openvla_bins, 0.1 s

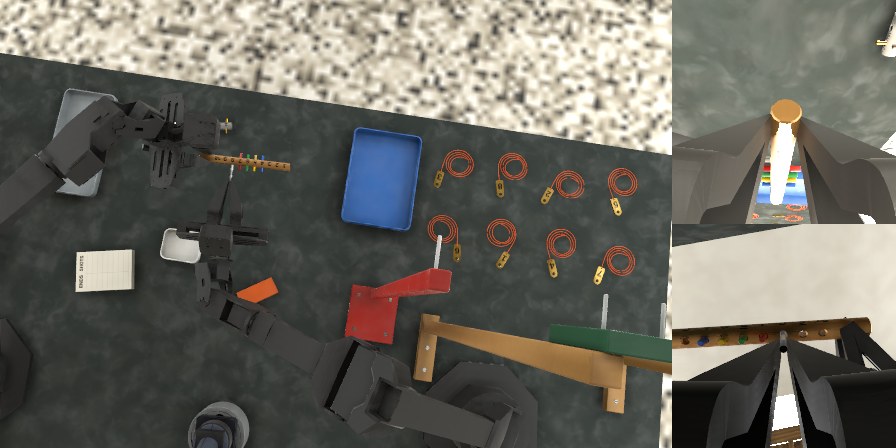R -186 -70 877, 6 -97 24, -99 -9 -10, 4. L -226 -117 875, 42 16 90, 8 -99 14, 13. Camera 965, 0 -16 -99

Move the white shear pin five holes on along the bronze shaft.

128 128 128 128 128 127 13 128 128 128 128 128 128 34
